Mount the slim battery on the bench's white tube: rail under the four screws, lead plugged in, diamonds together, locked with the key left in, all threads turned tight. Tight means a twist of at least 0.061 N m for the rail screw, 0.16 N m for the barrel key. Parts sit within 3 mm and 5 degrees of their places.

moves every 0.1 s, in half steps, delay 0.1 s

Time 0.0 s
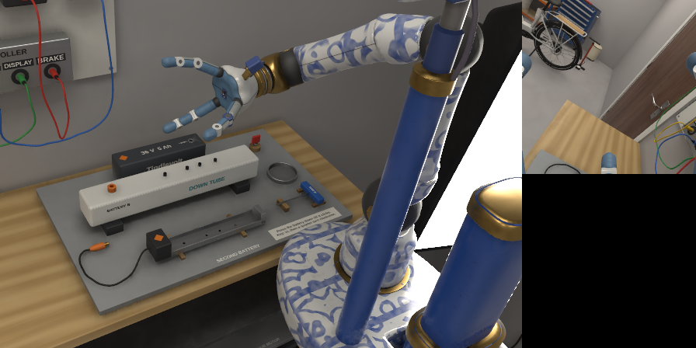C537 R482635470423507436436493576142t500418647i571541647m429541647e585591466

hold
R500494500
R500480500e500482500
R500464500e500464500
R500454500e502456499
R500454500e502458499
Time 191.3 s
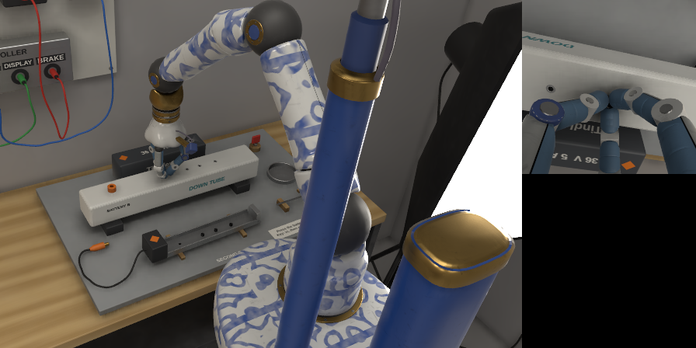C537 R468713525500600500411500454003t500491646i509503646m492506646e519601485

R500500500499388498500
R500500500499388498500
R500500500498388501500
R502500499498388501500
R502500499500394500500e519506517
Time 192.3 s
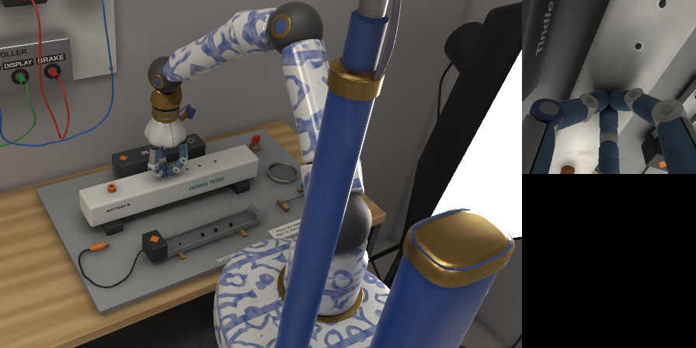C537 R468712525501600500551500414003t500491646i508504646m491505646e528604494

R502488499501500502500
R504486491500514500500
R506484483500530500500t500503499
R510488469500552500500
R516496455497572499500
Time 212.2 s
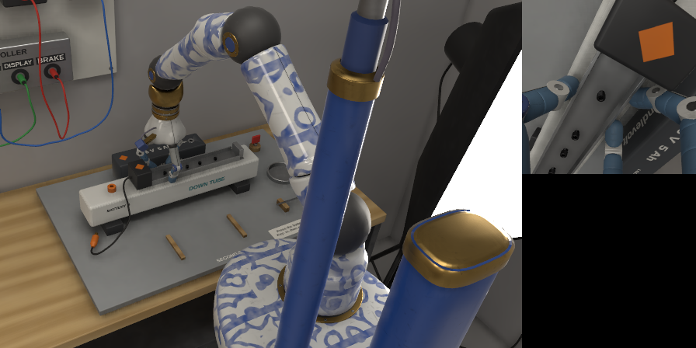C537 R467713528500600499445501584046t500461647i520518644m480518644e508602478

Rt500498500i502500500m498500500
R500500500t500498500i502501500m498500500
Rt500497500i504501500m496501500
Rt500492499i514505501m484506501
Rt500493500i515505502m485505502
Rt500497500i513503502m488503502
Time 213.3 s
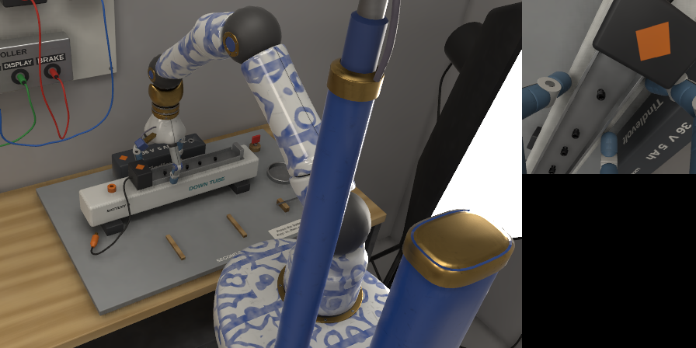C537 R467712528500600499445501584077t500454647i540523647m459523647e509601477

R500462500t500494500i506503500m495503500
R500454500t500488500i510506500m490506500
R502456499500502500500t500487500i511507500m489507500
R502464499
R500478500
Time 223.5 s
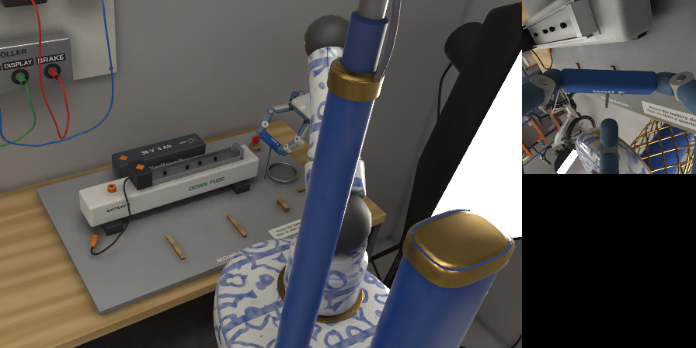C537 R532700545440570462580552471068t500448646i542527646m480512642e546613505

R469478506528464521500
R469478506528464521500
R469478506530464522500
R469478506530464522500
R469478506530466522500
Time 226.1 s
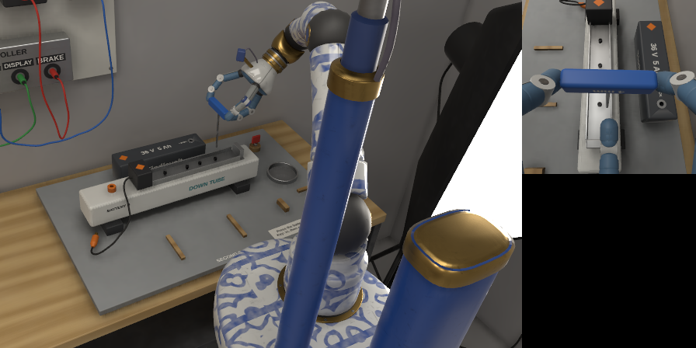C537 R500685550437567460481537591068t500448646i543527646m480512642e545609502

R502514483503498501500
R500514484e493492492
R499512487503498501500e493494495
R501510493
R501508497
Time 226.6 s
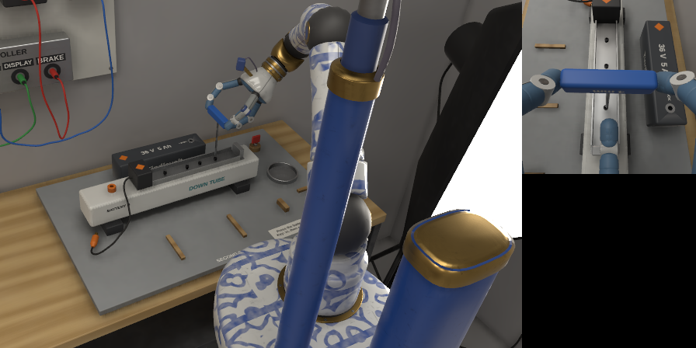C537 R500688547437567460479535591068t500448646i543527646m480512642e544607501

R500508500
R500508500
R500506500
hold
R500502500
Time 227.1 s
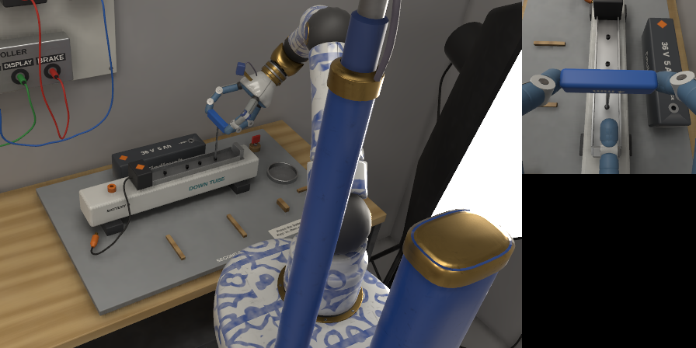C537 R500691546437567460479535591068t500448646i543527646m480512642e544608501

hold
hold
R501502497500508500500
R503502496500518500500
R503500494500528500500
R503500494500534500500
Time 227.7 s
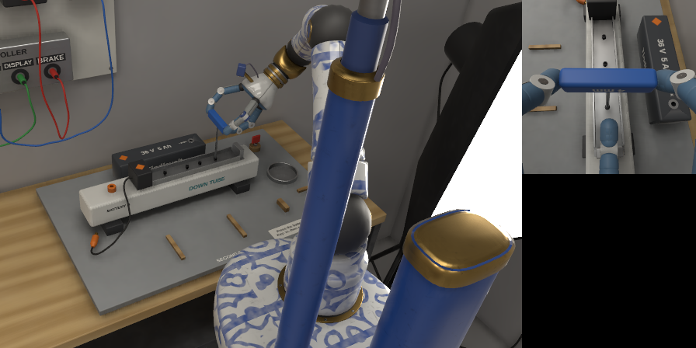C537 R500691546433567468490535593069t500447646i544526646m480512642e546604498

R504502491502538499500
R504502491502538499500
R502502492500538500500
R502502492500538500500
R501502490502536499500
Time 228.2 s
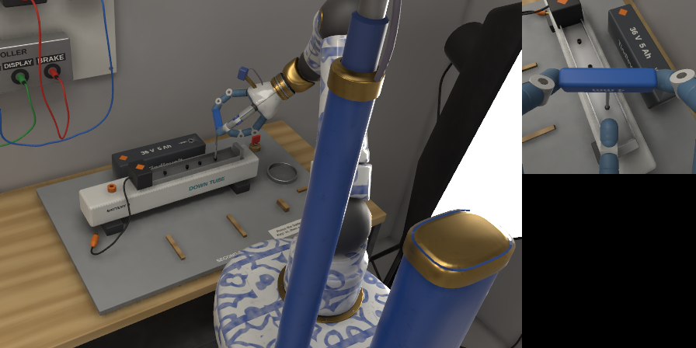C537 R501691544426567494524535590069t500447646i544526646m480512642e548595488

R499502489501536497500
R497502490499538498500
R498502492500538500500
R498502492500538500500
R495502491502536499500
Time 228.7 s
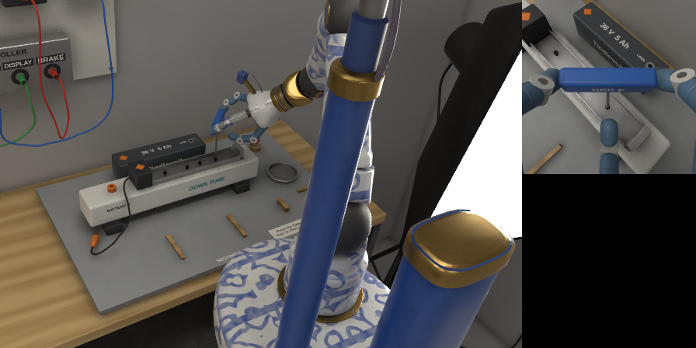C537 R501691543428567517551536578069t500447646i545525646m480512642e548589479

R495502491502536499500
R496502493499536498500
R496504493499530498500t499518498i484481496
R495504496502522499500
R497502499502512499500
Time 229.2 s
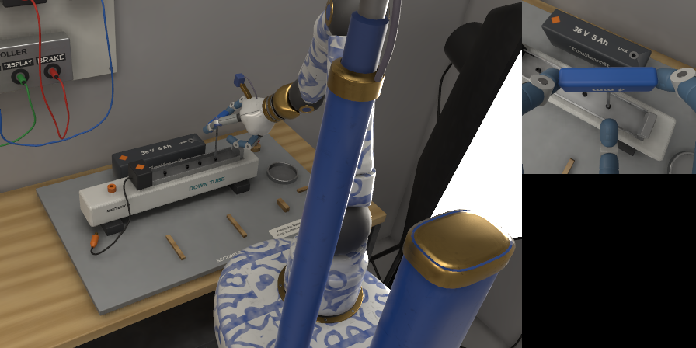C537 R500691541437567540574535557069t500447646i545525646m480512642e547584468

hold
R499504503499500498500
hold
Rt499518498i482482496
R500500500500500500500
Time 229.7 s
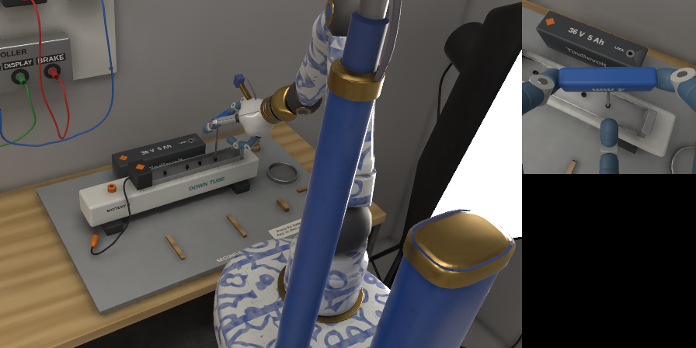C537 R500691541438567541575535556069t500447646i545525646m480512642e547584467

hold
hold
hold
R500500500500500500500
hold
hold
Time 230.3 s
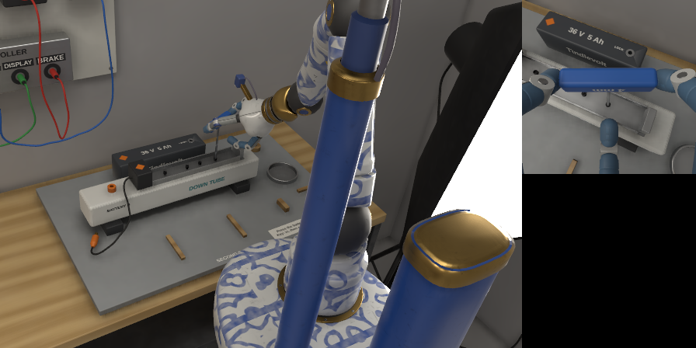C537 R501691540438567541575536555069t500447646i545526646m480512642e547583467

hold
Rt499517498i482484496
Rt500508500i492491499
Rt500499500i500499500
Ri501500500m499501500
Rt500499500i502500500m498501500
Rt500498500i502500500m497502500
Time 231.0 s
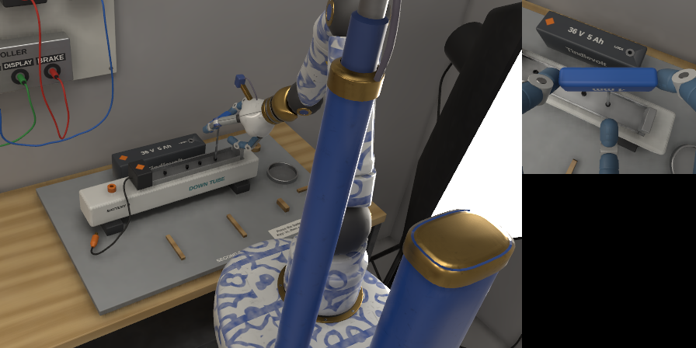C537 R501691540438567541575536555072t500445646i546527646m479512642e547583467

Rt500497500i503501500m497502500
Rt500491500i507504500m485508503
Rt500490500i509505500m476513504
Rt500494500i505503500m475514503
Rt500500501i501501500m483510501
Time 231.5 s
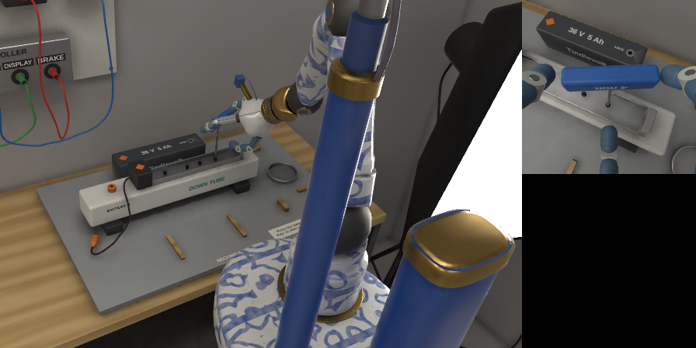C537 R501691540438567541575536555099t500436646i554531646m461523646e547583467

Rt500503500i498499500m491505500
Rt500504500m496503500
hold
Rt500501500
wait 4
R498500501497502499500
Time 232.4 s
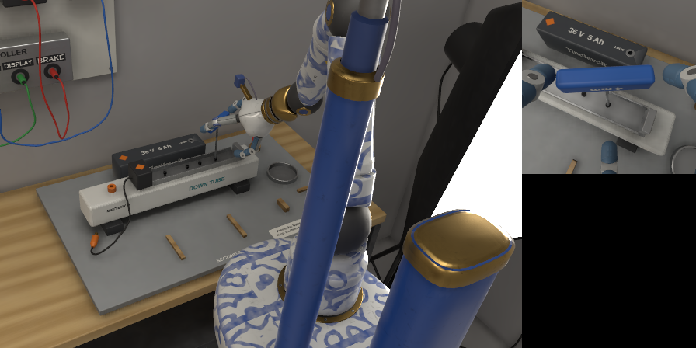C537 R501691540438567541575536555106t500439647i553531646m448530647e547583467

R495500503495506496500
R495500503489514492500
R496496502481524490500
R496492500475530488500
R496490500474532487500
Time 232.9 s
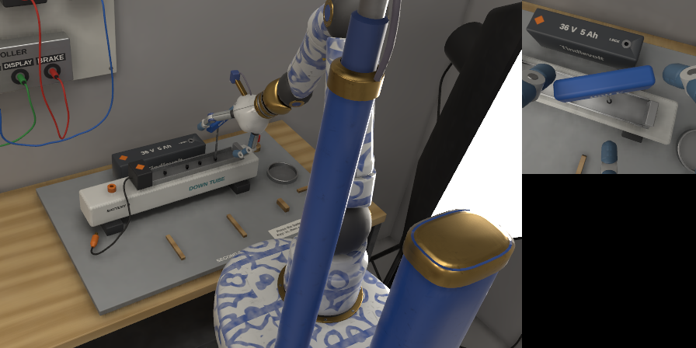C537 R500691541450577540586536537106t500439647i553531646m448531647e545582463

R496488502473534485500
R496490502473534485500
R496492502473534488500t500506500i495497500m505497500
R499494503472536486500t500511500i490494500m509494500
R499494503473536485500t500503500i495497500m504497500
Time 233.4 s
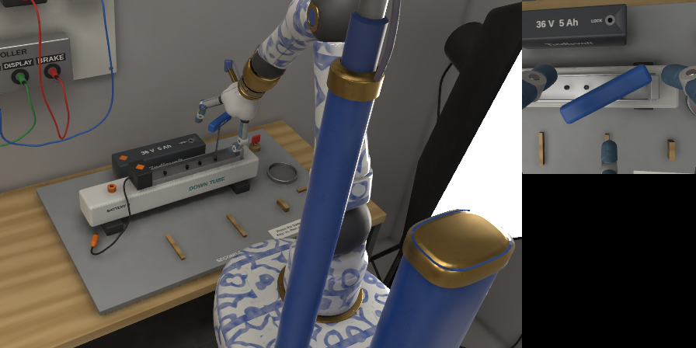C537 R499689541472591530596529499095t500445647i549528646m452528647e537582460

R497492504473536485500t500497500
R497490504472536486500t500499500i497499500m503499500
R497492504472536486500t500502500m503498500
R497494504473534485500t500505500
R497494504474532487500t500505500i499499500
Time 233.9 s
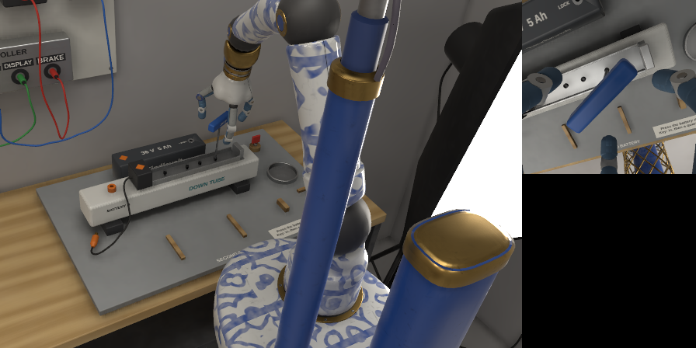C537 R499687541493599511592511463087t500446647i544526646m456525647e526587466

R497494504478526489500t500503500i495497500m505497500
R496496502486518492500t500508500i488493499m512493499
R498498501494510497500t500501500i501500500m500501500
R500500500497504499500
Rm494504500
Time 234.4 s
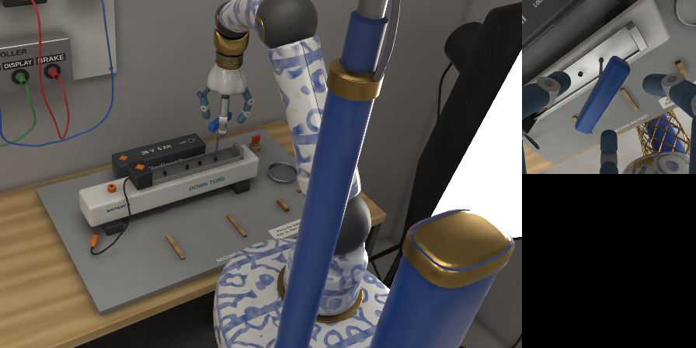C537 R499686541500600500586500448076t500452647i539523646m461522647e521591470

hold
hold
R498498501501496502500
R496498502500496504500t500503500i497499500m502498500
R497500504501496506500t500508500i493496500m507495500
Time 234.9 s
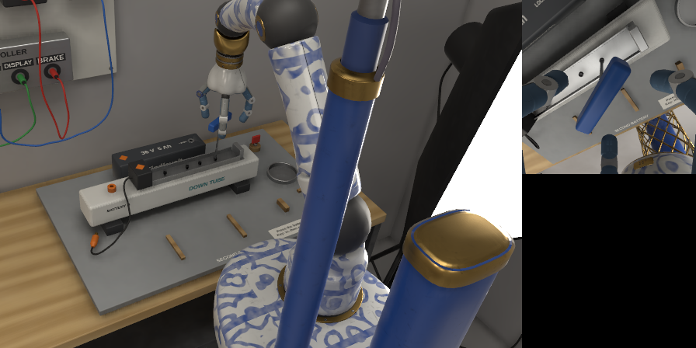C537 R498686542498600500586501450083t500451647i543525646m457525646e521591470

R497500504503496505500t500512500i490494500m510494500
R498498501501496502500t500512500i490494500m510494500
Rt500512500i490494500m510494500
Rt500511500i490494500m510494500
Rt500506500i490494500m510494500
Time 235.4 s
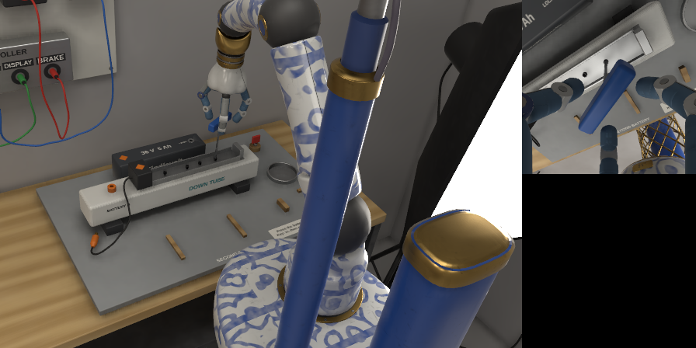C537 R498686542496600501588503452052t500467647i530517647m470517647e522590470

R500500500t500508500i490494500m510494500
Ri491495500m509495500
Rt500505500i495497500m505498500
Rt500503500i499499500m501500500
Rt500511496i487493494m513493494
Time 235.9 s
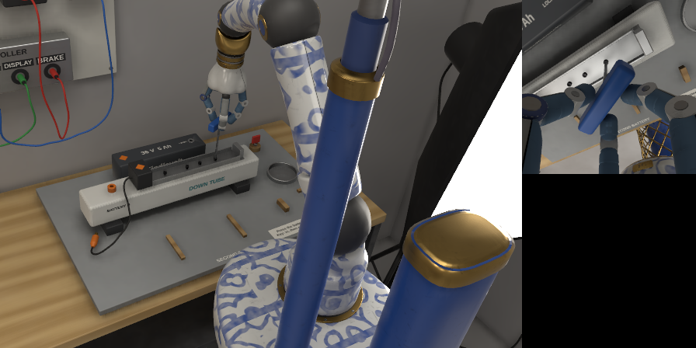C537 R498686542496600501588503452027t500477647i518510647m482510647e522590470

Rt500503500i498499500m501499500
Rt500508496i491494495m509494495
Rt500520490i482487487m519487487
Rt500524486i477484482m524484482
R500500500t500526485i479483483m521483483
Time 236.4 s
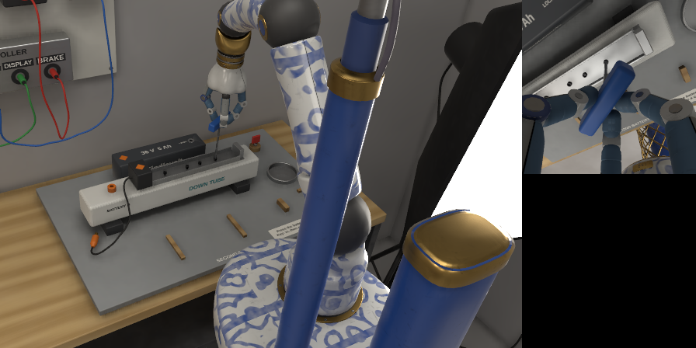C537 R498686542496600501588504452010t500481646i507508642m494508642e522590470

R500502500t500536474i473477471m526477472
Rt500537472i472476469m526476470
R500504500t500538472i472475469m527475470
Rt500538472
R496502502498500496500t500537473
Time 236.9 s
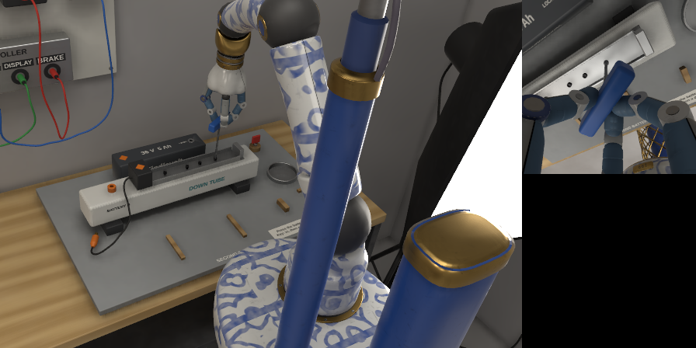C537 R498686542496600501588504452009t500482645i506508642m495508641e522591471

R492502502499500494500
R492502502499500494500i473474469m526474470
hold
Rt500537472i474474470m525474471
hold
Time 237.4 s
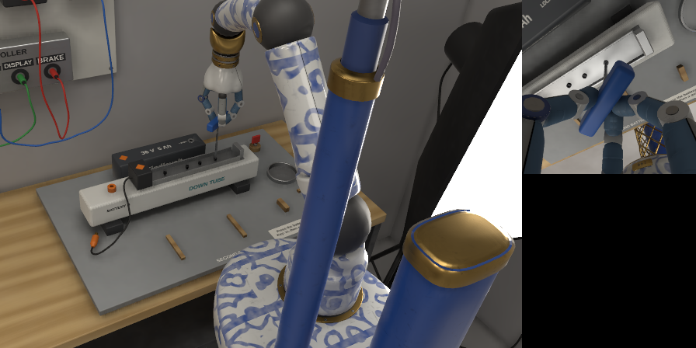C537 R497686543500600500588500452009t500481645i506508642m495508642e520592471

R500502500500502500500t500538472i474473471m524473472
R499502498500516500500
R499502498500526500500
R499500498500518500500t500538471i476473471m523473472
R500496500
R500494500500502500500m522473473
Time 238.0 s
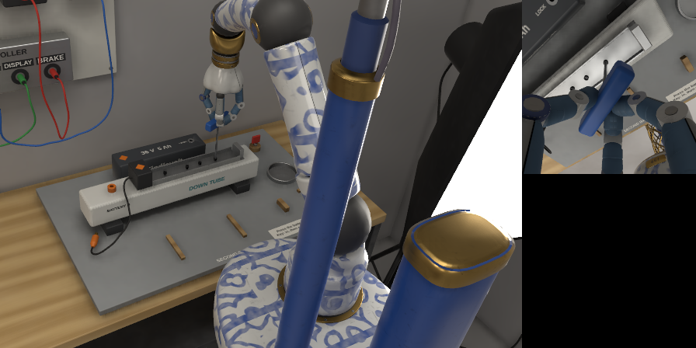C537 R497686542500600500581500441009t500481645i506508642m495508642e519592471

R500490500500494500500i477472472
R499492503500450500500
R503494505500406500500t500538470m521472474
R504494507501388502500i478472473
R501494506499384503500m520472475
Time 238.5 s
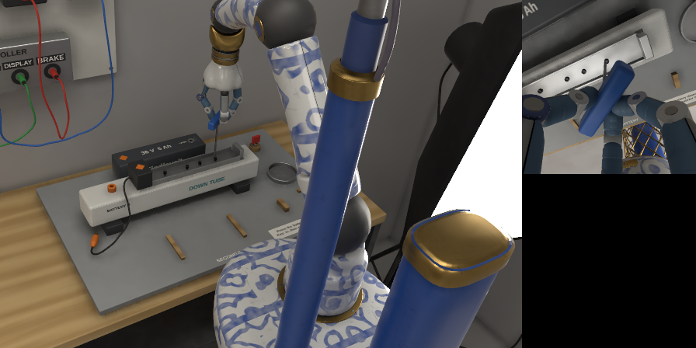C537 R497684543500600500596500473009t500481645i506507642m495508642e521591472

R498494505500382500500
R497494506500382500500t500539470i479471474m519472476
R496492505500384500500
R496494502500384500500
R496494502500384500500t500539469i480471474m518471476
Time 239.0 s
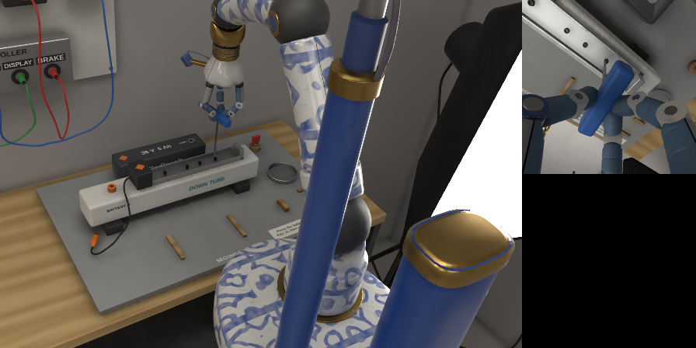C537 R496683544500600500557500582009t500481645i505507642m495507642e527591475

R495494503498384501500
R494494501498382501500
R495496498500382500500
R495494496500382500500
R495494496500384500500
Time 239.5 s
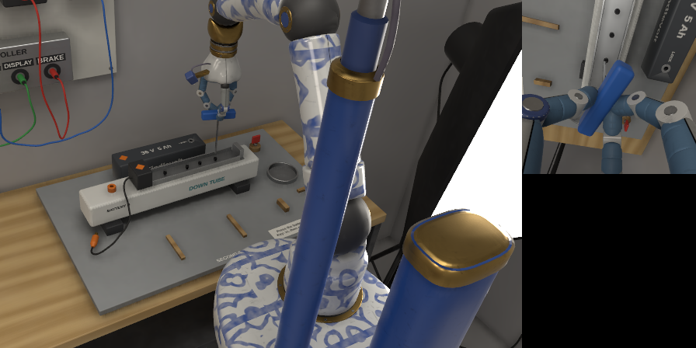C537 R495681544500600499451500587008t500481645i505507642m495507642e532591477

R496494497500384500500
R497494495500384500500
R499494494500382500500
R501494493500382500500
R502494495500384500500t500540468i481471475m518472477
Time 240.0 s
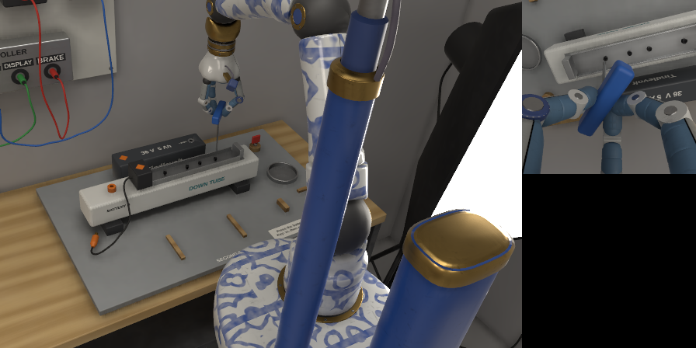C537 R494680543500600500400500494008t500481645i505507642m495507642e536590479

R502494495500382500500
R504494495500382500500
R504494495500382500500
R505494497500384500500
R506494499500392500500
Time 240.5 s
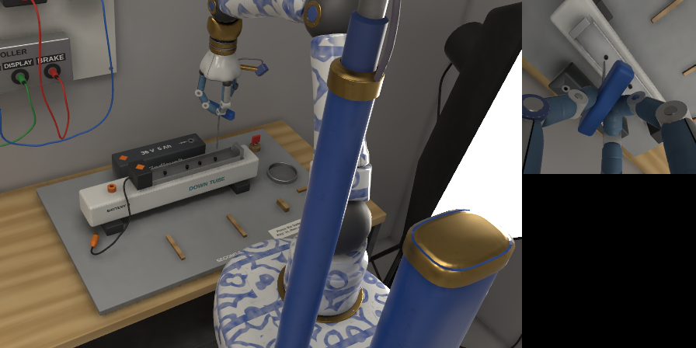C537 R495678542500600500462500408008t500481645i505507642m495507642e542590480

R504496500500432500500
R500500500500476500500
hold
hold
R501510502497500499500
